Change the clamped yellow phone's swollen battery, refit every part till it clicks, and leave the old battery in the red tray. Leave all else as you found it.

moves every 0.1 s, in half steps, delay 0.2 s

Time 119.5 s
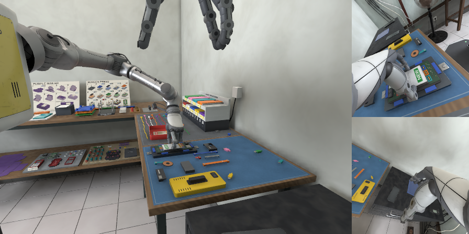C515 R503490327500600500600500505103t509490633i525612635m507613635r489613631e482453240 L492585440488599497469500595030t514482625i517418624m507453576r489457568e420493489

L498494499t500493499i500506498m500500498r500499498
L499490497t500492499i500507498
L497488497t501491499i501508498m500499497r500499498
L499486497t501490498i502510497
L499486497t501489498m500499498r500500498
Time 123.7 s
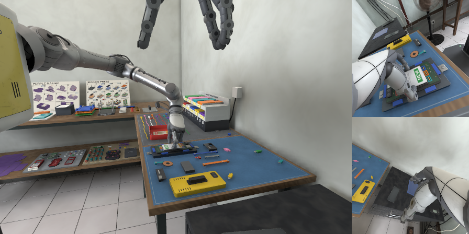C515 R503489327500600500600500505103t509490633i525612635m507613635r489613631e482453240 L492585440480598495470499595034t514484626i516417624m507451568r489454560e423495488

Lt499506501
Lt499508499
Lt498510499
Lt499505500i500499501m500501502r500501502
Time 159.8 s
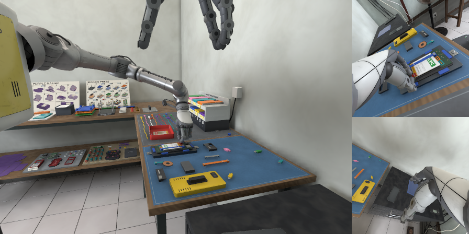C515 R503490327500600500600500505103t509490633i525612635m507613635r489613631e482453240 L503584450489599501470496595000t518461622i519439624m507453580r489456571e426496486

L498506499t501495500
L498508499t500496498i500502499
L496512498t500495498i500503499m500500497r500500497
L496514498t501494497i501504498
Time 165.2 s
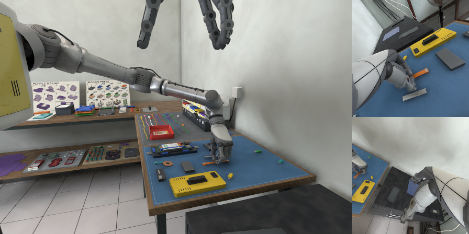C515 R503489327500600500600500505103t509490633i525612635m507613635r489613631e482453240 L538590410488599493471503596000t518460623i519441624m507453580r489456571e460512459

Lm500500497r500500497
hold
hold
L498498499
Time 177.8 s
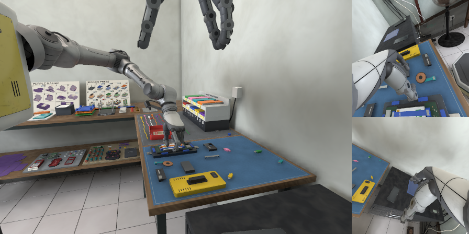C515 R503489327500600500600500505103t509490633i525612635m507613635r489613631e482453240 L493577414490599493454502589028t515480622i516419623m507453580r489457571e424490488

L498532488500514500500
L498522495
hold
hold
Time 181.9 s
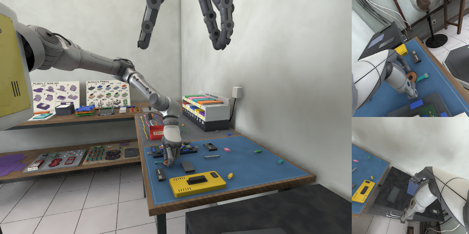C515 R503490327500600500600500505103t509490633i525612635m507613635r489613631e482453240 L489590410488599495472502596021t515476622i518425624m507452572r489455564e429499485

L498482499e504484502
L498488499
L499494497
hold
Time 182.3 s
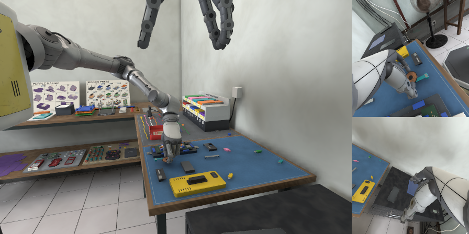C515 R503489327500600500600500505103t509490633i525612635m507613635r489613631e482453240 L489586410489599495472502596021t515476622i518425624m507452572r489455564e429497485

hold
L498476506
L499456517501500498500
L501456550501498498500
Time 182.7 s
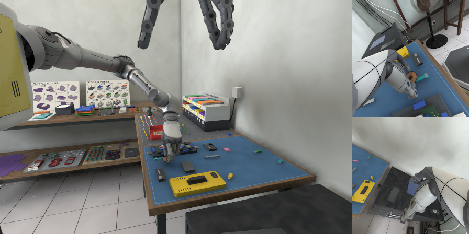C515 R503490327500600500600500505103t509490633i525612635m507613635r489613631e482453240 L489585410488599495472502596021t515476622i518425624m507452572r489455564e429496485

L502472583501498498500
L502486605501498498500
L503496607500498496500
L502512594
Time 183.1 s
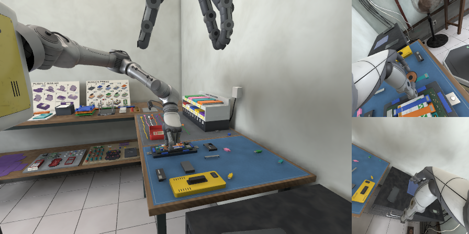C515 R503489327500600500600500505103t509490633i525612635m507613635r489613631e482453240 L490578423490599495471502596021t515476622i518425624m507452572r489455564e424490488

L502524572501498498500
L501528539
L499526513e510516496
L498516499e510510496
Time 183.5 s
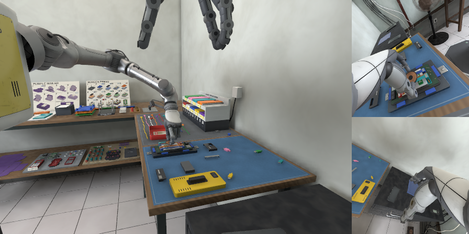C515 R503489327500600500600500505103t509490633i525612635m507613635r489613631e482453240 L491581441492600494470503595021t515476622i518425624m507452572r489455564e418488490

Le505504498
hold
Lt501494499i501507497
Lt501495499i501505498r500500499
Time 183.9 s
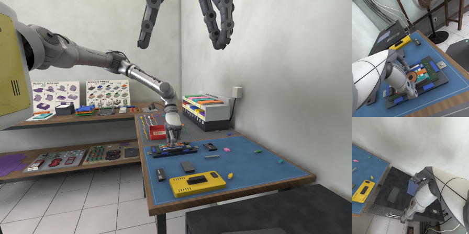C515 R503489327500600500600500505103t509490633i525612635m507613635r489613631e482453240 L491584441492600495470503595021t515476622i518425624m507452572r489455564e418490490

Lt500498500i500502500r500500499
Lt500501500i500500501r500500501
Li500499500r500500501
Lt500502500i500498500
hold
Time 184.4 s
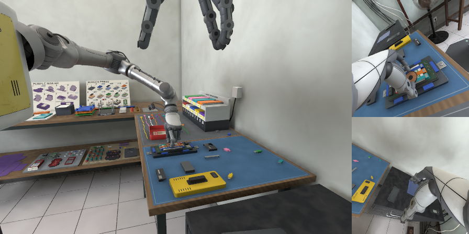C515 R503490327500600500600500505103t509490633i525612635m507613635r489613631e482453240 L491584441492600495470503595021t515476622i518425624m507452572r489455563e418490490

Lt499504500i499496500
hold
Lt500502500
hold
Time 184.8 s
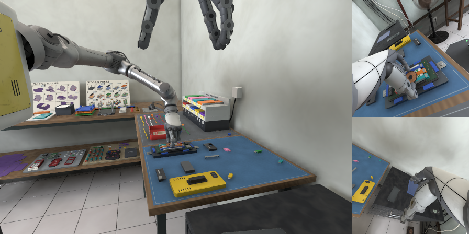C515 R503490327500600500600500505103t509490633i525612635m507613635r489613631e482453240 L491585441492600495470503595024t515478622i517422624m507452572r489455564e418490490

Lt500499500i500499500m500501504r500501503
L499496497m500501506r500501505
L499494497m500500506r500501505
L499488497m500500504r500500504
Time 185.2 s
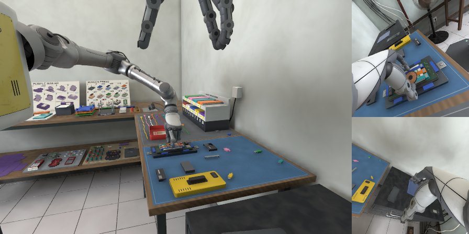C515 R503489327500600500600500505103t509490633i525612635m507613635r489613631e482453240 L491584441492600495470503595027t515479622i517420624m507453574r489456566e418490490

L498486499
Lm500500502
L497494497
hold
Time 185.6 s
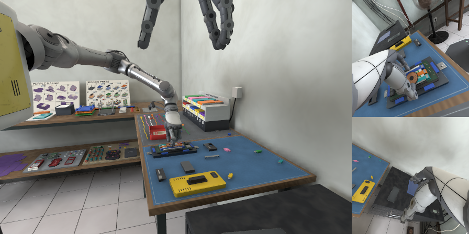C515 R503489327500600500600500505103t509490633i525612635m507613635r489613631e482453240 L491583441492600495469503595027t515479622i517419624m507453579r489456571e418489490

hold
L496498498502502501500t500499500i500502499
L493498497501502503500t501495500i501506500
L491498496501502503500t501492500i501509500
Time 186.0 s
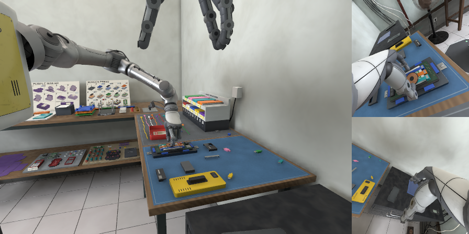C515 R503489327500600500600500505103t509490633i525612635m507613635r489613631e482453240 L491583441492600495470503595027t515479622i517419624m507453580r489456571e418489490

L491498496501502503500t502490500i501510500
L493498497501502503500t500499500i500502499
L493500497501502503500t500496499i501505498m500500498r500500499
Lt500499500i500502500m499500500r500500501
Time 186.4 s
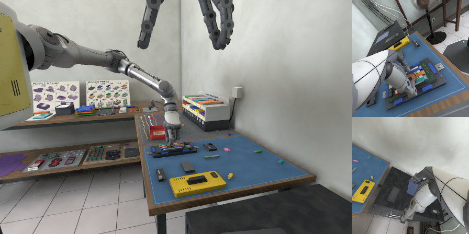C515 R503489327500600500600500505103t509490633i525612635m507613635r489613631e482453240 L489583441490599496471501596013t516471622i518429624m507453580r489456571e418489490

L494502498t500496500i500503501
L496502498502500501500t500500501i500499501m500500501r500500501
L496504498t500497499i500503499m500500499r500500499
L497504497t500499500i500501500m500500501r500501500
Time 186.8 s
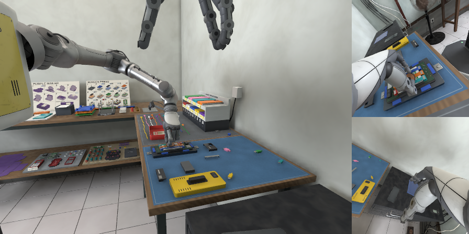C515 R503489327500600500600500505103t509490633i525612635m507613635r489613631e482453240 L488583441489599496472501596010t517469622i518431624m506453580r489456572e418489490

L497506497i500501500m500500501
L499506497t500497499i500503499m500500499r500500499
L498510499t501494498i501505498m500500496r500500497
L496512498t500493498i501506498
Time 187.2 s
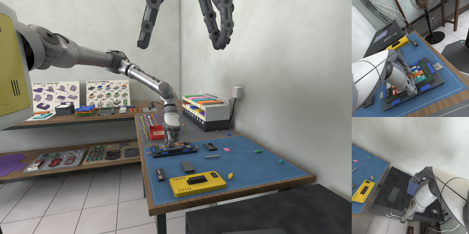C515 R503489327500600500600500505103t509490633i525612635m507613635r489613631e482453240 L488584441489599497472500596008t517467622i518432623m507453580r489457572e419489490

L496514500t500495499m500500497r500500497
L496514498t500496500m500500497r500500497
L496516498t500498501i500501501m500500497r500500497
L496520498m500500497r500500497
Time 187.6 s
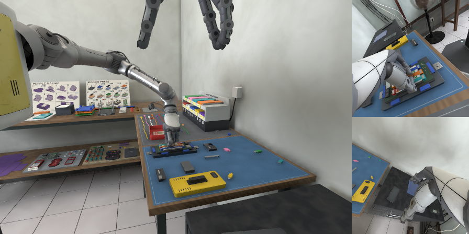C515 R503489327500600500600500505103t509490633i525612635m507613635r489613631e483453240 L489585441489599497472500596000t518462619i520438620m507453575r489457568e419490490

L496522498499502502500t500498501m500500497r500499497
hold
Lm500500497r500499497
hold
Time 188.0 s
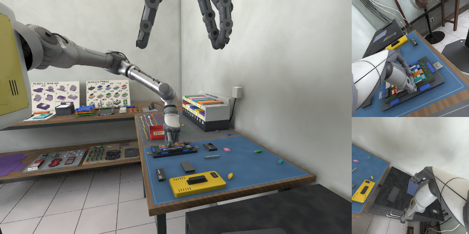C515 R502489327500600500600500505103t509490633i525612635m507613635r489613631e483453240 L489585441489599497472500596000t518462619i520439619m507453571r489456564e419491489

L496520500500500500500
Lm500499499r500499499
hold
Lt500498502m500499499
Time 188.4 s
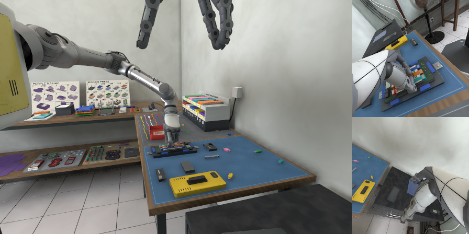C515 R502489327500600500600500505103t509490633i525612635m507613635r489613631e483453240 L489585441489599497472500596000t518462619i520439619m507453569r489455561e420491489

L496514500t499499502i499498503m500500502r500500502
L496508500t499503503i499495504m500500506r500501506
L496502498t499506503i499492504m500500506r500502509
L496496498i498491504m500500505r500502507
L496488498t499508503i498490504r500501505
L496480498t499507503i498492504m500500502
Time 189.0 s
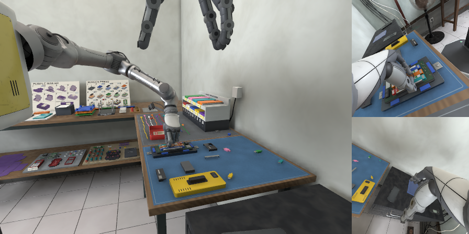C515 R503490327500600500600500505103t509490633i525612635m507613635r489613631e483453240 L489585441488599497472500596000t518462619i520438620m507453573r489456567e419491490

L504468495t500502501i499494502m500500502
L515458491t500499500i500501500m500500505e514480497
L543462481
L572474472497500501500i500503499m500500502
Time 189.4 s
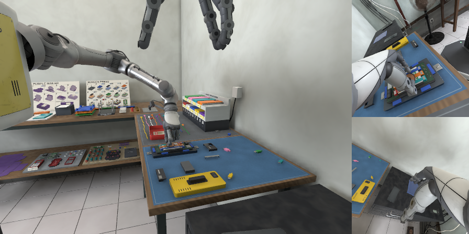C515 R503489327500600499600500505103t509490633i525612635m507613635r489613631e482453240 L489582441488599497472500596013t516470623i517428625m507453576r489457572e418488490

L591486464i500502499m500500501
L593496463
L594498461498500499500
L594496461e584534449
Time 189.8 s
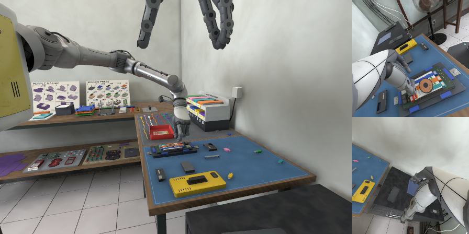C515 R503489327500600500600500505103t509490633i525612635m507613635r489613631e482453240 L502576436488599495472501596011t517468622i518430624m507453580r489457572e428491486

L593496463498500499500e585528442
L592500462
L584514464
L573524470499502497500
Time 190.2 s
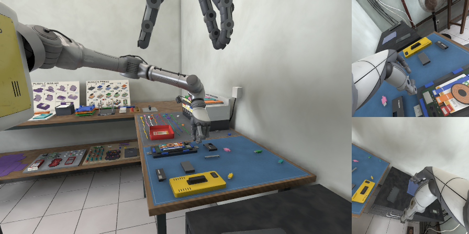C515 R503489327500600499600500505103t509490633i525612635m507613635r489613631e482453240 L522576428487599494473503596010t517468622i518430624m507453580r489457572e445498477

L544532482
L518534492501500498500
L501522498
hold
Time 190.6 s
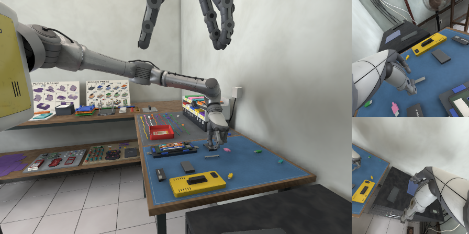C515 R503490327500600500600500505103t509490633i525612635m507613635r489613631e482453240 L537580422487599492474504596010t517468622i518430624m507453580r489457572e458505464

hold
hold
hold
L488510497500506500500t500498499i500502499
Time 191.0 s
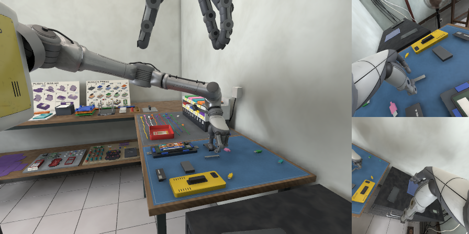C515 R503489327500600500600500505103t509490633i525612635m507613635r489613631e482453240 L538583422488599493473503596010t517468622i518430624m507453580r489457572e459506463

L479520498500512500500t501495499i501505499m500500498r500499498
L481528499500512500500t500499500i500501500m500500499r500499500
L487526499t500497499i500503499m500500499r500500499
L493518497t500502501i500499501m500500501r500500501
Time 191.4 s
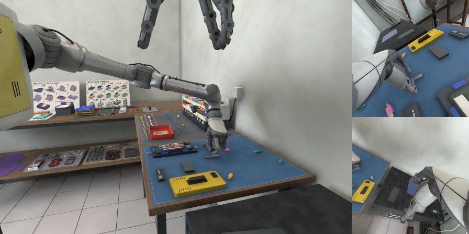C515 R503489327500600500600500505103t509490633i525612635m507613635r489613631e482453240 L535586422487599494478504598006t517465622i518433623m507453579r489456571e458508463

L496506498e508500490
hold
hold
Lt500498500i500502500
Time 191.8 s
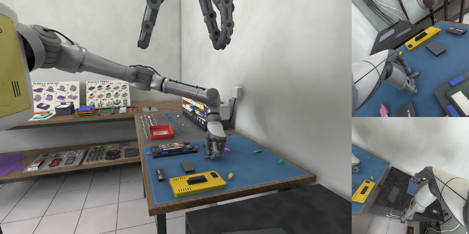C515 R503489327500600500600500505103t509490633i525612635m507613635r489613631e482453240 L534590422487599494480504598007t517466622i518432624m507453580r489456571e459510461

Lt501494500i500506500
hold
Lt501494500i501506500
Lt501494500i501506500
Lt501494500i501506500
